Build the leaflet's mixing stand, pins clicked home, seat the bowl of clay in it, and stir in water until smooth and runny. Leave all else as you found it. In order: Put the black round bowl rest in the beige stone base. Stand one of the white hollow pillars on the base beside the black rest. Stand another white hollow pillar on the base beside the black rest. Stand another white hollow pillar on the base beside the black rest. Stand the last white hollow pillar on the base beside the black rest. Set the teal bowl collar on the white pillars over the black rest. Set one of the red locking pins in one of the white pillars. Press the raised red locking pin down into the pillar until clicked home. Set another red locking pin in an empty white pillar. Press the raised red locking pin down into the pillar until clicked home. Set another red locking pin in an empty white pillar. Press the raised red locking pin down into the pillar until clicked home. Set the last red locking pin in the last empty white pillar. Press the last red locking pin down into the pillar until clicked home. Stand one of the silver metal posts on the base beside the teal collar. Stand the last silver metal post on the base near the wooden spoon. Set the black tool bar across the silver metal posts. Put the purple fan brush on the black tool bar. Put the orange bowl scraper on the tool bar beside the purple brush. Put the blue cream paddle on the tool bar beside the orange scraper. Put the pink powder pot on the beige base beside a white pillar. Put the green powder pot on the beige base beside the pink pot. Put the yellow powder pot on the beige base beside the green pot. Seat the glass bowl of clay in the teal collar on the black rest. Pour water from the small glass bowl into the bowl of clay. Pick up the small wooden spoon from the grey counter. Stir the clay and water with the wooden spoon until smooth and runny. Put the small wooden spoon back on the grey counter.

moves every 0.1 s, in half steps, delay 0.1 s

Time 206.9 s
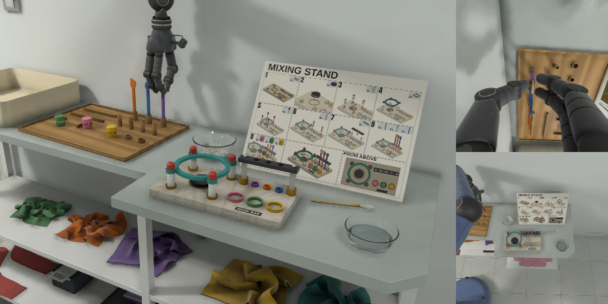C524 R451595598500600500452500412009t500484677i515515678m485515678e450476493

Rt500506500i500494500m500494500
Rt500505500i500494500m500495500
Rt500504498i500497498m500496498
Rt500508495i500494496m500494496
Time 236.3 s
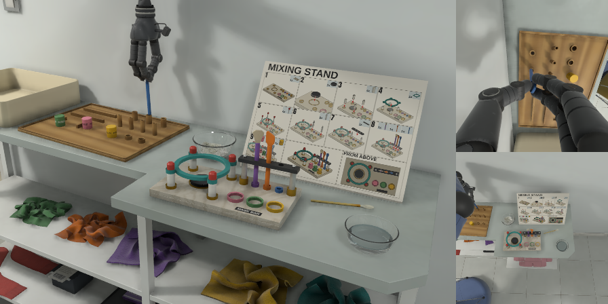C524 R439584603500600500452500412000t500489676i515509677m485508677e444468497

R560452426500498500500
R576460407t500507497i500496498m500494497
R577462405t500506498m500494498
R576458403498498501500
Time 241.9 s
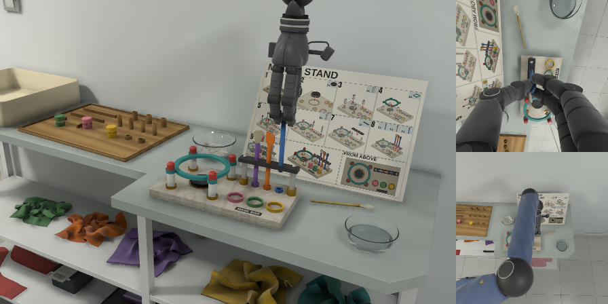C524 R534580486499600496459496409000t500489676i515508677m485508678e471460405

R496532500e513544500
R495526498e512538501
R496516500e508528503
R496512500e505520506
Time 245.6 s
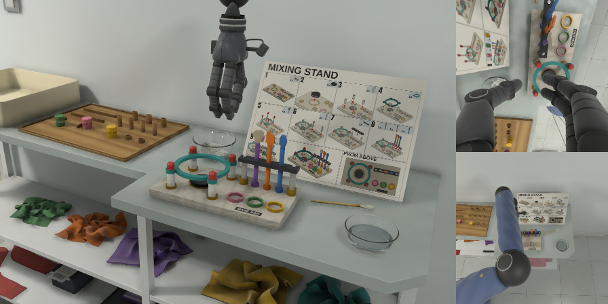C524 R498582512500600496459497409037t500469676i515529678m485529678e472463416

R391508578e497504565
R392510577e496508568
R392510577503500501500e495512571
R392512577e493512574
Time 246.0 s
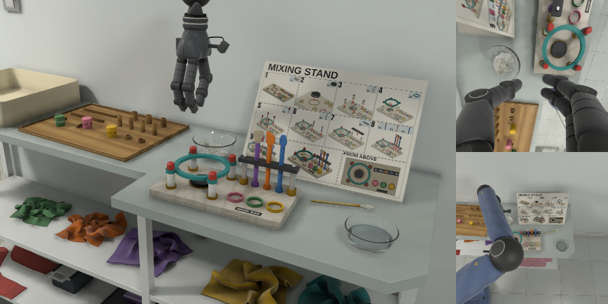C524 R476585528499600496459497409037t500469676i515529678m485529678e471463431

R392514577e489510580
R392516575
R392518575
R393522574502500499500
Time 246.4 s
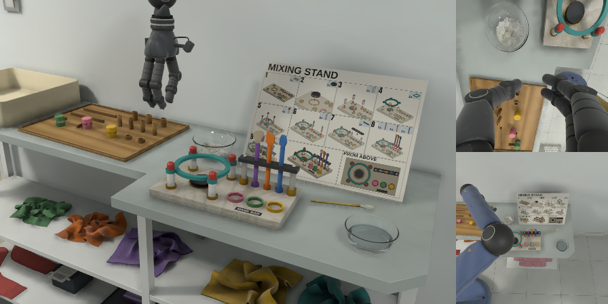C524 R454588544499600497459497409037t500469676i515529678m485529678e468465448

R394522576
R393524574e472522595
R394526576e467522595
R395528573e463526595
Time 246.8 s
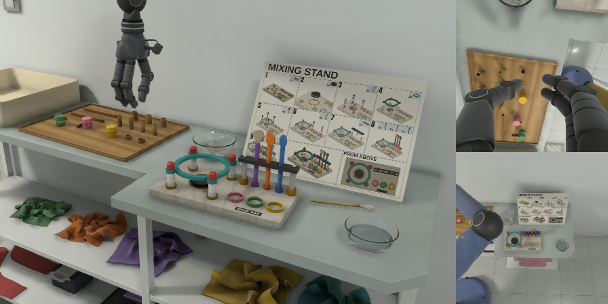C524 R435593558500600497459497409037t500469676i515529678m485529678e464468464

R395530573e460532594
R395528573e455532594
R395528573e449530594
R397528572
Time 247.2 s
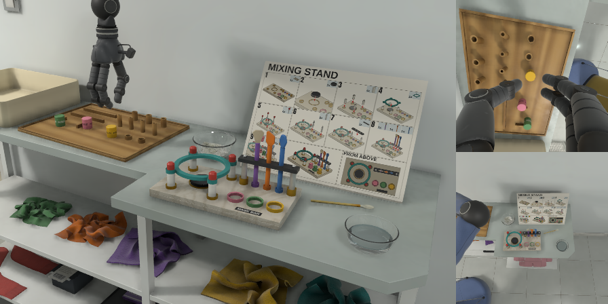C524 R413600574499600497459497409037t500469676i515529678m485529678e455473484

R403526567502498499500
R415524559
R442524541
R465526521503500501500
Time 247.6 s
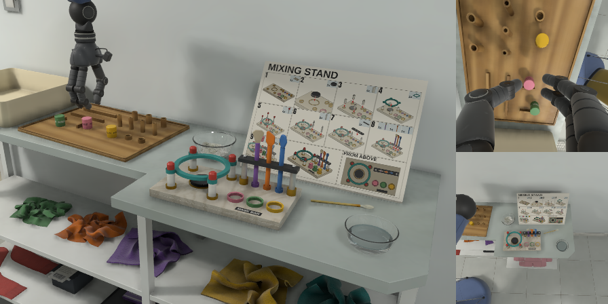C524 R392606589500600497460497408037t500469676i515529678m485529678e441480505

R488514508
R496504502
hold
hold
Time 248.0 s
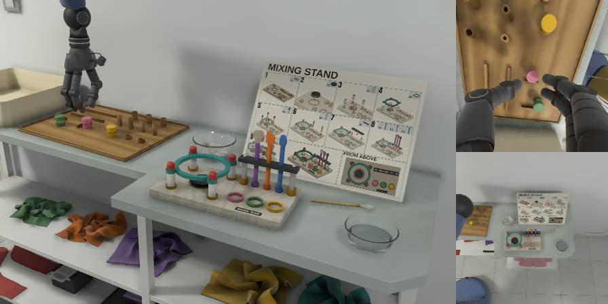C524 R390609591499600498460498408037t500469676i515529678m485529678e441482506

hold
hold
R497500499
hold
hold
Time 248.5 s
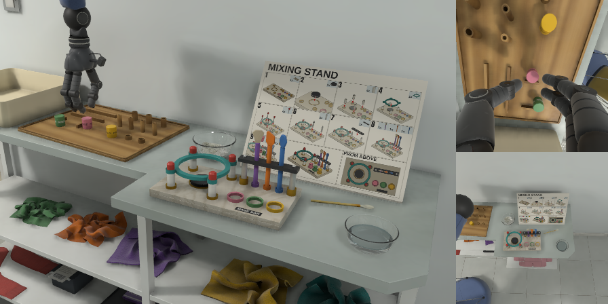C524 R390610591499600498460498408037t500469676i515529678m485529678e441482506

hold
R502508499
R506520499
R505530497
R502534499
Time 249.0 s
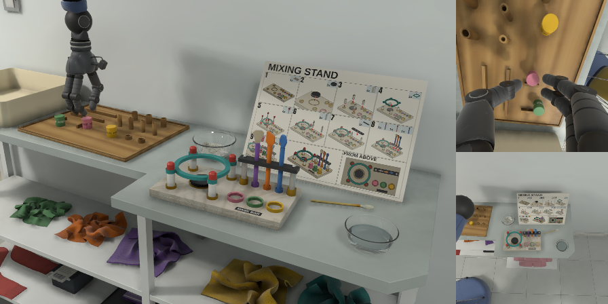C524 R391614591499600498460498408037t500469676i515529678m485529678e442485506

R497534499
R496530500
R497518499
hold
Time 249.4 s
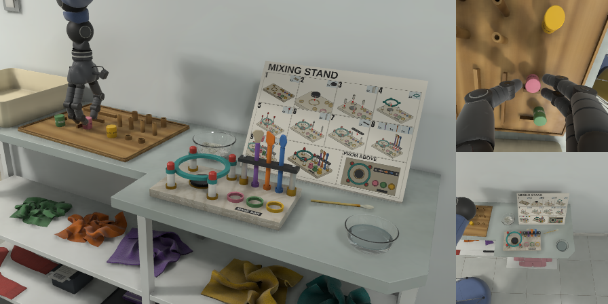C524 R391620590499600498460498408037t500469676i515529678m485529678e442489507

hold
hold
Rt500504500i500495500m500496500
hold
Rt500504500m500496500
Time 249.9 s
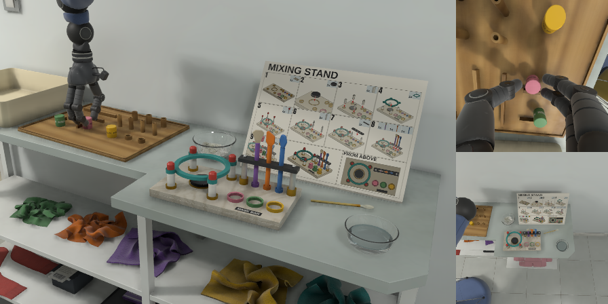C524 R391620590499600498460498408036t500470676i515528678m485528678e442489506

Rt500504500i500495500m500496500
Rt500504500i500496500m500496500
Rt500504500i500496500m500496500
Rt500504500i500495500m500496500
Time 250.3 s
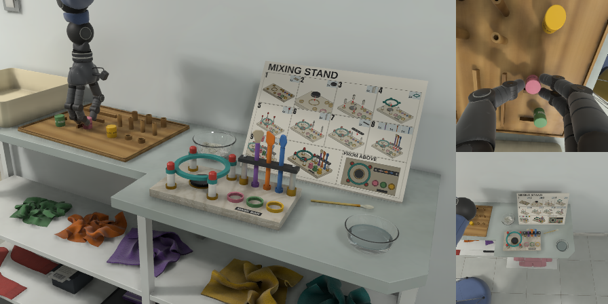C524 R391620590499600498460498408025t500476676i515522678m485523678e442489507

Rt500499500m500501500
Rt500502499i500499499m500498499
Rt500507497i500497498m500495498
Rt500510497i500496498m500494498
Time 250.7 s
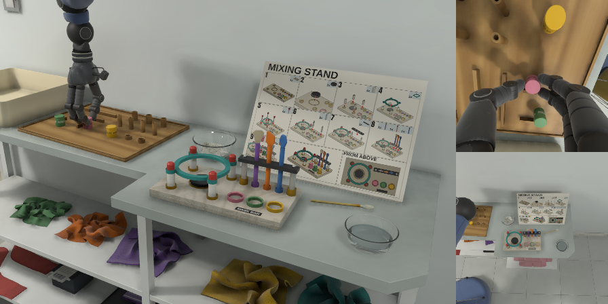C524 R391620590499600498460498408023t500476677i515520678m485523678e442489506

hold
R497486499t500507498i500495499e496488502
R500466496m500494498
R516454482500512500500
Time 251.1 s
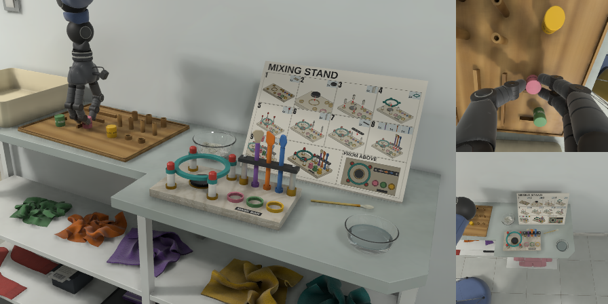C524 R391618590499600499460498408021t500478676i515520678m485522678e441488507

R538456458500534500500i500494498
R563462435500552500500t500508498m500493498
R578468422500562500500t500508497i500493498
R585472416498566501500t500509497m500492498e568498400
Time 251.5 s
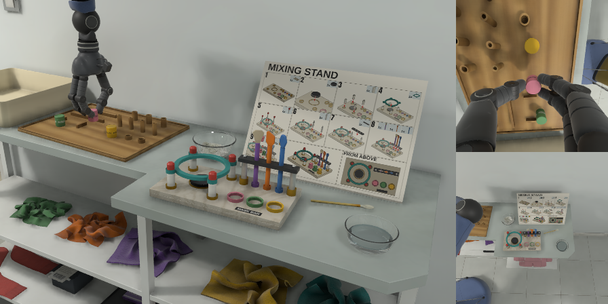C524 R401610581499600499437499422021t500478676i515520678m485522678e449484496

R584472415497566499500t500510496i500492497m500491497e556480403
R582470415497568499500e546460404
R582470415499568498500e545470397
R586470414500568500500e546488390
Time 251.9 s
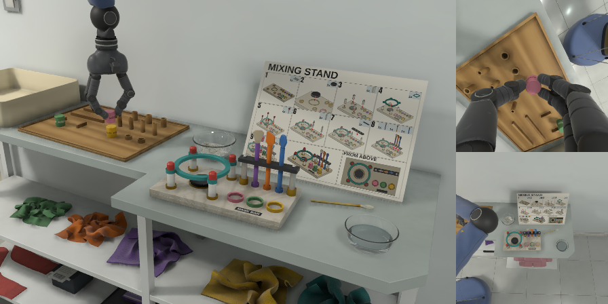C524 R421604561499600500406499467020t500478676i515519677m485522678e464478469

R586474414498566501500e546502386
R586476414498566501500e539506389
R586478414497566499500e532502390
R584478415499566498500e519474398
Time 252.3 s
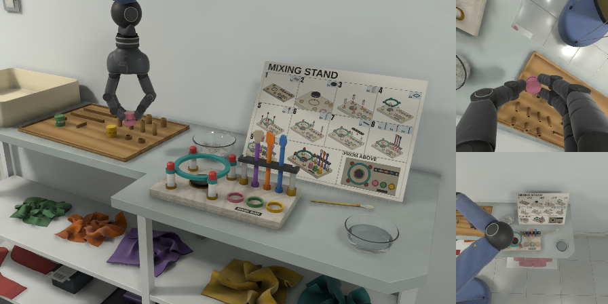C524 R440599542498600501401498514020t500478676i515519677m485522678e472477445

R582482415499566498500e513474401
R582482415499568498500e513490397
R583486413498568501500e513510397
R584486415498566501500e511514396
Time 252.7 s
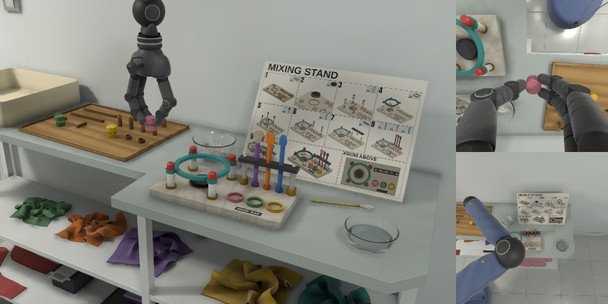C524 R455596527499600501416498554020t500478676i515519677m485522678e474474428

R584488415499566498500e506514400
R582490415499566498500e502516406
R583490417499568498500e500518410
R583494417499566498500e497518413
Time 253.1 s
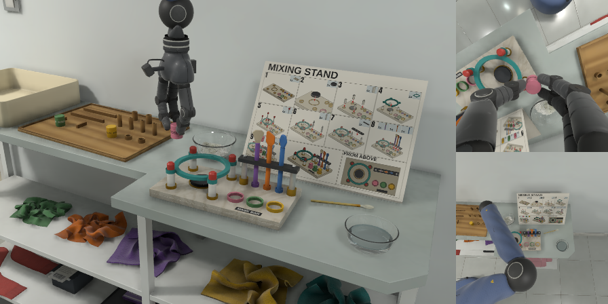C524 R476594507499600502456498590020t500478676i515519677m485522678e476477401

R584494415497566499500
R584494415497566499500
R582494415499566498500e490518427
R579500419499566498500e487496440
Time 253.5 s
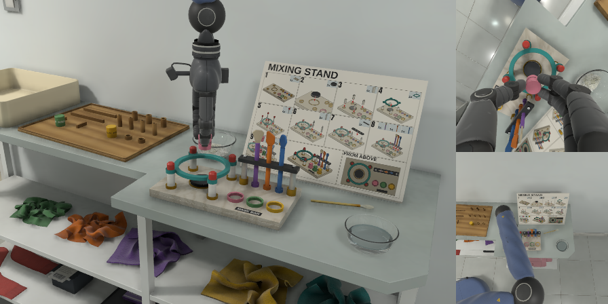C524 R494594489499600502503498600020t500478676i515519677m485522678e474480384

R573506424499566498500e488494450
R558524440499552498500e495512469
R538550458499530498500e500530482
R520560477499512498500
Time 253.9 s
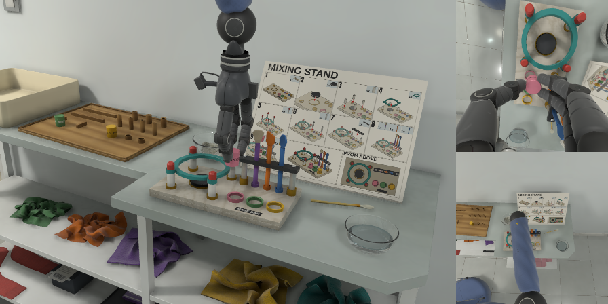C524 R506600476500600502539498592020t500478676i515519677m485522678e472482376

R507552490t500509497i500493498m500492498
R497534499t500510497i500492498m500491498
Rt500507498i500495498m500493498
hold
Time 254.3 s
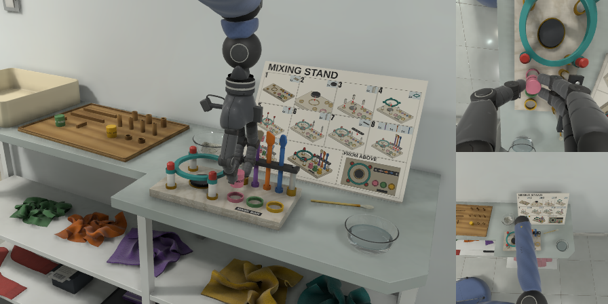C524 R508608474500600502541498591021t500478676i515519678m485522678e473485377

Ri500495498
Rm500494498
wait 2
R498496501
hold
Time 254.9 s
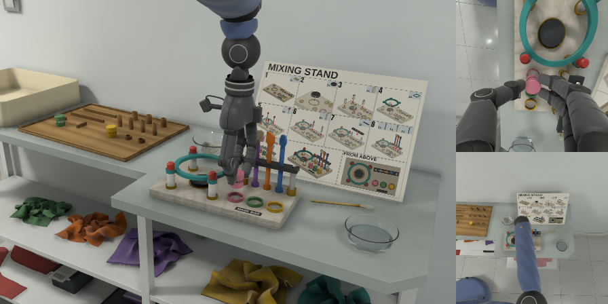C524 R508608474501600502540498591021t500477676i515519677m485522678e473485377

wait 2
R496506500
R496514500
R497518499
R498514501
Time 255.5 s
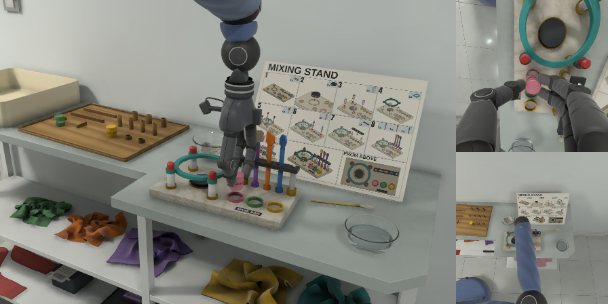C524 R508610474501600502540498592021t500477676i515519677m485522678e473486377

R496510500
R496508500
R497508499
R498508501
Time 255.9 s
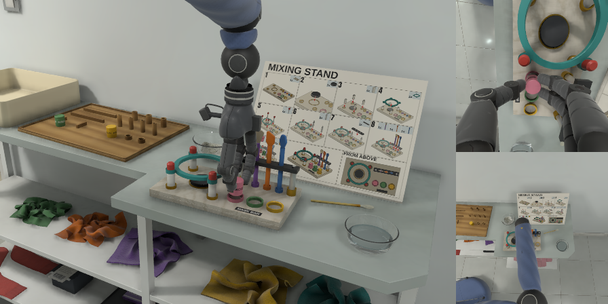C524 R508613474501600502540498592021t500477676i515519677m485522678e473488377

R498506501
R497506499
R497508499e502504504
R497512499t500508497m500493498e502502510
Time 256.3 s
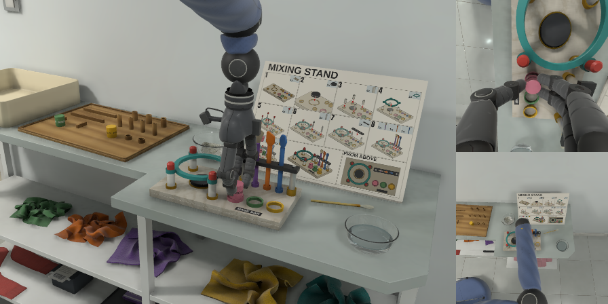C524 R508615475501600502540498592021t500478676i515520677m485522678e474489378

Rt500509497i500493498m500492498e503508505
R499508498t500510497i500492498m500491498
hold
Rm500491497
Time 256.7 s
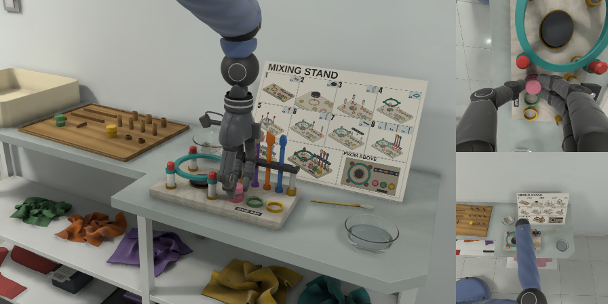C524 R508617475501600502540498592020t500478676i515519677m485521678e474489378

Rt500508497i500494498m500493498
Rt500503499i500498499m500498499
Rt500499500i500501500m500501500
Rt500498500i500502500m500502500
Rt500497500i500503500m500503500
Rt500496500i500504500m500504500
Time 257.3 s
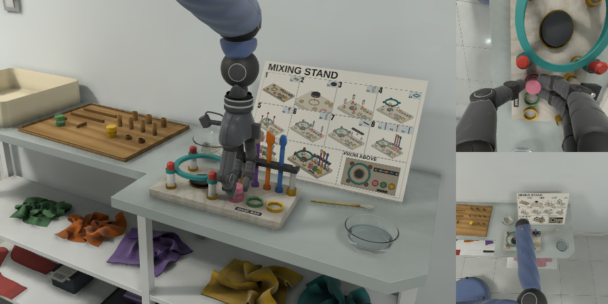C524 R508617475501600502540498592024t500476676i515521677m485523678e474489378

Rt500494500i500507500m500505500
hold
Ri500504501
hold
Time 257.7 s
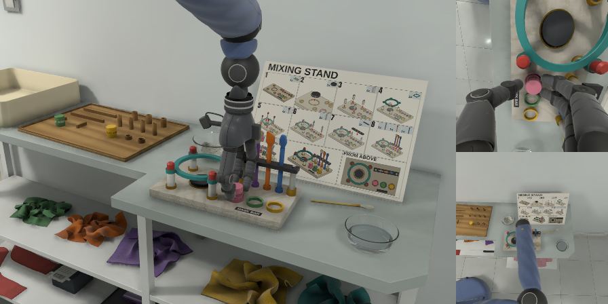C524 R508617474501600502540498591036t500470676i515528677m485528678e474489378

R498494501
R498478501
R498460501
R496438500e495476494
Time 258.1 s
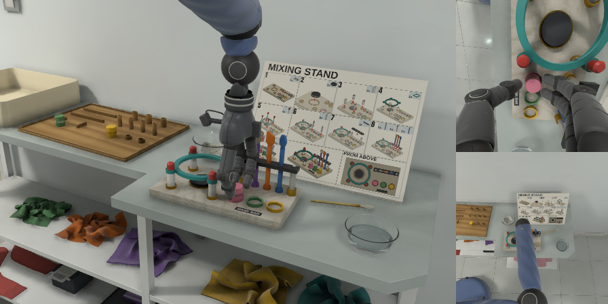C524 R508614475501600502540498592037t500469676i515529678m485529678e473488377

R490428502e494468496
R464428521500496500500
R434438542500490500500
R408460558498486501500
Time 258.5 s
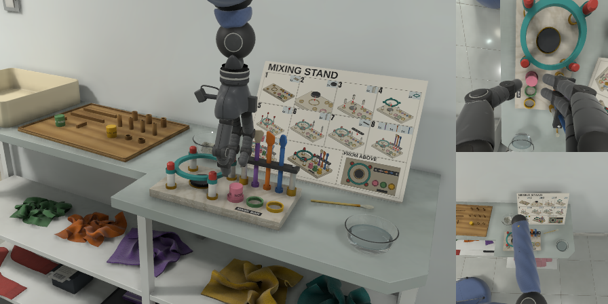C524 R503601477501600502539497592037t500469676i515529678m485529678e472483376

R394480567498484501500e509486549
R390490571498484501500e511486561
R389490570500484500500e509486562
R388490568501484502500e508490569
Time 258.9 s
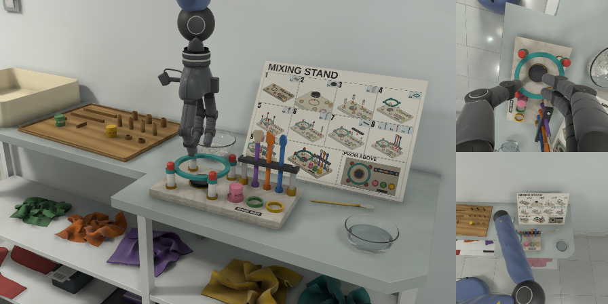C524 R482597491501600501528498596037t500469676i515529678m485529678e474479385

R389490570501484502500e508490569
R390490571501484502500e507492576
R391494573501482502500e504492589
R392494575501482502500e502496594
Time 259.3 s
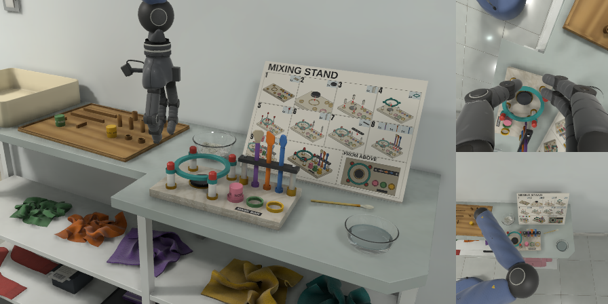C524 R457596507501600502515498599037t500469676i515529678m485529678e475475406

R392496577501484502500e498496600
R396498580501484502500e493496607
R397500581501484502500e488498612
R399504582500484500500e486504612
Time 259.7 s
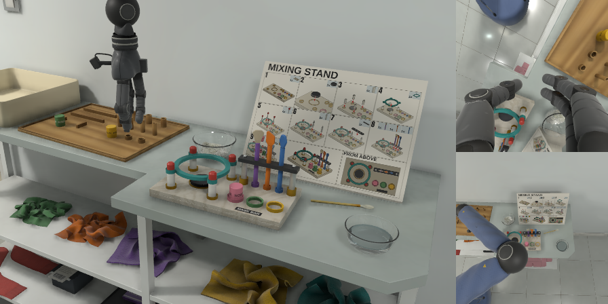C524 R438596522501600502504498600037t500469676i515529678m485529678e475473423

R400506584500484500500e481504615
R404506587501484502500e475508616
R404508587501484502500e469510614
R405510589503484501500e463516614
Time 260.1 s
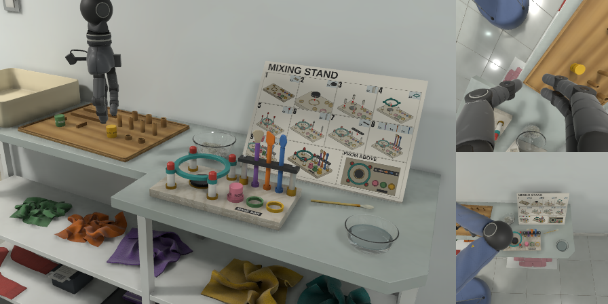C524 R418598539500600501493499600037t500469676i515529678m485529678e470473449

R408512592502486499500e458516614
R411512592502486499500e451514613
R411514592501484502500e447516609
R411516592501484502500e444518603
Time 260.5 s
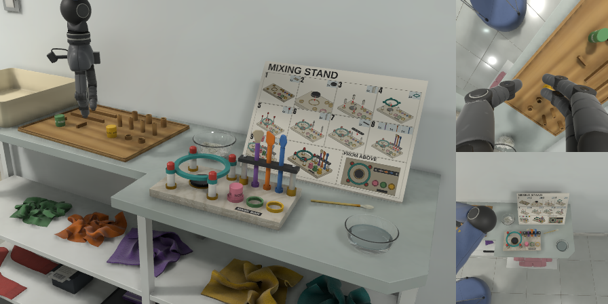C524 R397601561500600501481499598037t500469676i515529678m485529678e458475480

R413514593502486499500
R412514594502486499500
R413516592502484499500e431522594
R418514585503486501500e430520586
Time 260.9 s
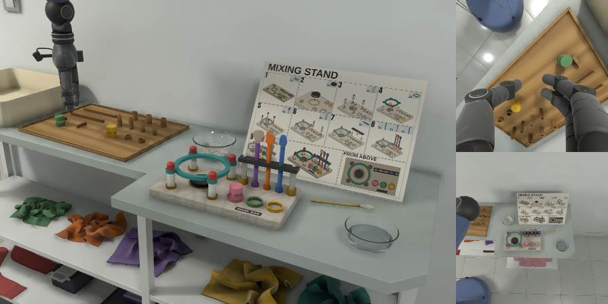C524 R382604578500600501472499596037t500469676i515529678m485529678e447478497

R429512575503488501500e436516572
R450516550502492499500
R472520526502496499500
R489514510
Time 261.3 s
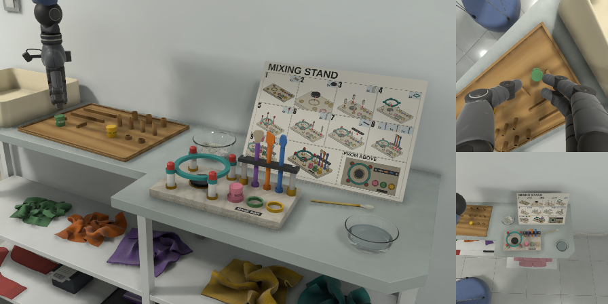C524 R369609592500600501464499593037t500469676i515529678m485529678e433482514

hold
hold
hold
hold
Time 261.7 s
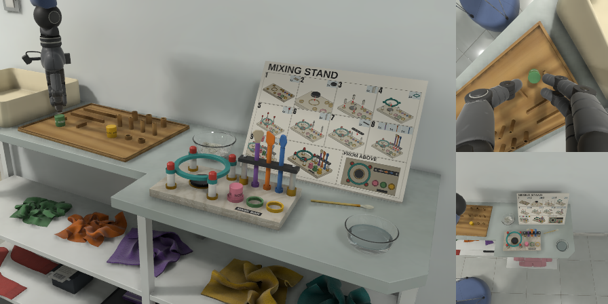C524 R369609592500600501464499593037t500469676i515529678m485529678e433483514

hold
hold
R497500499
hold
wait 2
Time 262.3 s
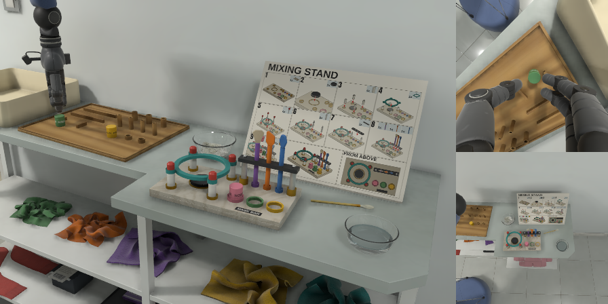C524 R369610592500600502464498593037t500469676i515529678m485529678e433483514

R493508499500498500500
R489520501
R491532500
R496536500
R497534499
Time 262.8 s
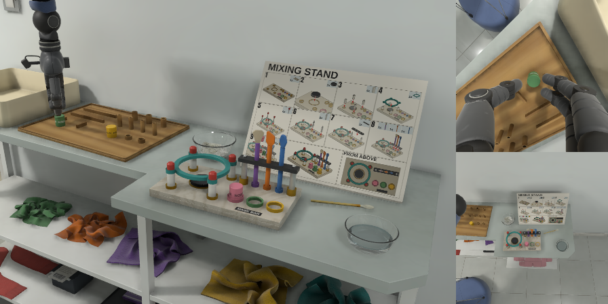C524 R367615592499600501464499593037t500469676i515529678m485529678e433488515

R498528501
R498516501
hold
hold
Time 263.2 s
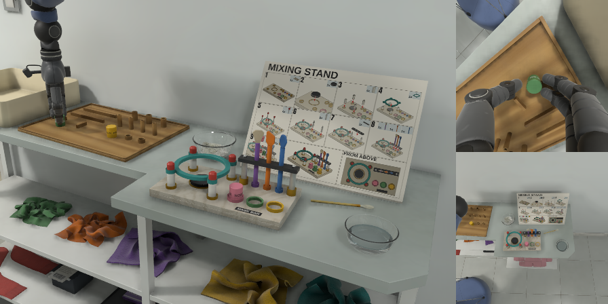C524 R368620593499600501464498593037t500469676i515529678m485529678e432491516

hold
Rt500504500i500494500m500495500
hold
Rt500504500i500494500m500495500
Rt500504500i500494500m500495500
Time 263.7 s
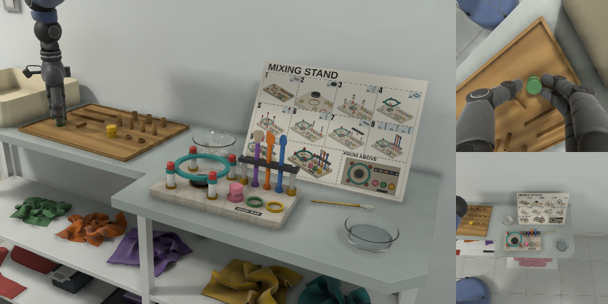C524 R368620593499600502464498593030t500473676i515524678m485525678e432491516

Rt500504500i500494500m500495500
Rt500504500i500494500m500495500
Rt500499500i500494500m500500499
Rt500504499i500497499m500497499
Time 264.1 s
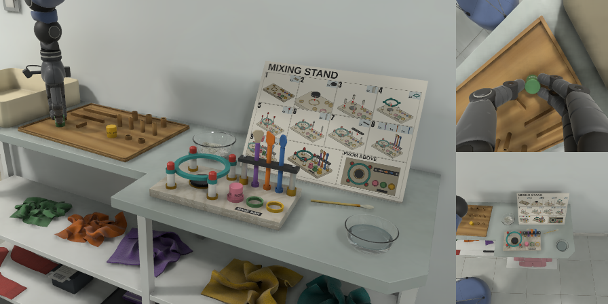C524 R368620593499600502464498593023t500475677i515519679m485521678e432491516

Rt500509497i500495497m500494498
hold
R502492495
R509478487500502500500i500494498m500493498e513480485
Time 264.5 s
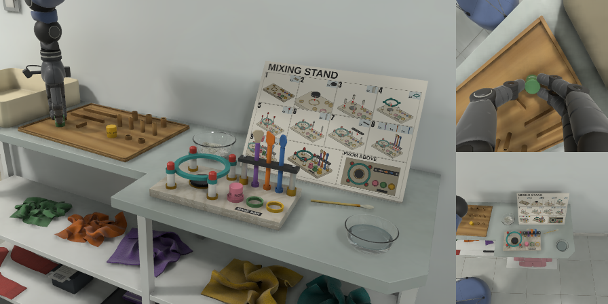C524 R368620592499600502464498593021t500476676i515519678m485521678e433490516

R529468469500506500500
R553468442500510500500
R574470421500512500500
R586472409500514500500e576476407
